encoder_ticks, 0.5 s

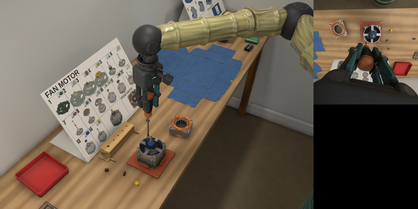R joints 93 63 90 114 -89 -91 70, 672 -318 242, 1 0 -100, 32 95 1, 27. Torso joints 699. Camera 277 323 921, 36 -64 -68, -87 -50 0
3104,2764,3069,3345,1040,1014,2842,27,699

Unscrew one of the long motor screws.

3112,2763,3059,3340,1050,1018,2181,0,698
